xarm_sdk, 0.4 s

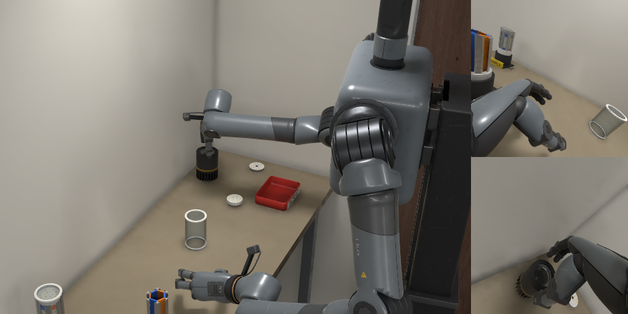R 567 -481 109, 1 0 -100, 37 -93 1, 75, tips 17 1 123, 28 93 125, 6 93 125, -13 40 67. L 414 63 67, 38 -78 -50, -90 -44 -1, 80, tips 17 1 124, 28 -95 125, 6 -95 125, -13 -40 67. Camera 0 1388 1198, 22 -84 -50, -96 -26 3
right.set_servo_cartesian([567.3, -481.0, 109.2, 179.7, -0.5, 21.5])
right.set_gripper_position(663)
right.move_thumb(16.9, 1.2, 123.2)
right.move_index(27.7, 92.5, 124.7)
right.move_middle(5.6, 92.6, 124.6)
right.move_ring(-13.1, 40.1, 67.1)
left.set_servo_cartesian([414.0, 63.1, 66.8, -179.2, -59.9, -64.7])
left.set_gripper_position(706)
left.move_thumb(16.8, 1.2, 123.8)
left.move_index(28.0, -95.0, 124.8)
left.move_middle(5.6, -95.1, 124.7)
left.move_ring(-13.1, -40.2, 66.7)

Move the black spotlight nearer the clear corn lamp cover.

right.set_servo_cartesian([567.1, -481.2, 88.7, 179.6, -0.7, 21.5])
right.set_gripper_position(661)
right.move_thumb(16.8, 0.8, 123.2)
right.move_index(27.9, 92.3, 124.8)
right.move_middle(5.6, 92.7, 124.6)
right.move_ring(-13.1, 40.1, 67.2)
left.set_servo_cartesian([414.1, 63.0, 67.0, -179.2, -59.9, -64.8])
left.move_thumb(16.9, 1.4, 123.8)
left.move_index(27.6, -94.5, 124.8)
left.move_middle(5.6, -95.2, 124.7)
left.move_ring(-13.0, -40.3, 66.0)
